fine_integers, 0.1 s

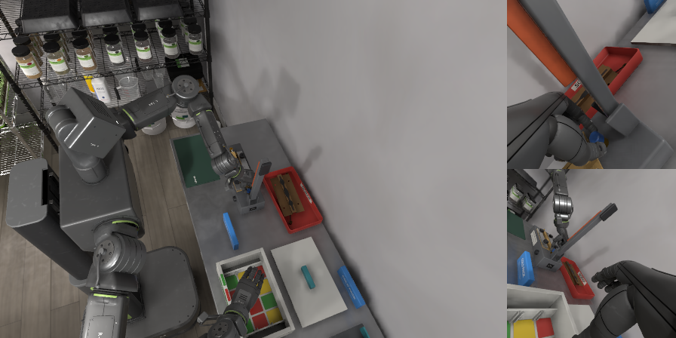R 365 -340 1041, 31 33 -89, 61 65 45, 81, tips 13 -11 103, 18 89 104, 3 89 105, -11 90 102, -24 88 86. L 517 31 935, 0 0 -100, -98 18 0, 6, tips 13 -27 105, 13 -53 105, 6 -38 52, -9 -36 47, -18 -35 43. Base. Camera 233 -575 1978, 26 54 -80, 93 -35 7
36508,-34021,104145,10616,27016,6424,8060,1299,-1065,10316,1820,8936,10408,312,8922,10540,-1084,9025,10213,-2356,8764,8587,51671,3060,93524,20089,-24148,11,626,1289,-2665,10462,1280,-5290,10546,584,-3811,5238,-877,-3572,4667,-1835,-3519,4252,0,0,0

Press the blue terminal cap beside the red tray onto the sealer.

36523,-34013,104142,10616,27016,6422,8060,1310,-1030,10357,1815,8942,10405,317,8942,10537,-1079,9045,10207,-2347,8784,8598,51740,3056,94060,20089,-24147,12,875,1389,-2465,10462,1280,-5490,10546,583,-3813,5229,-896,-3594,4639,-1802,-3517,4249,2,4,0
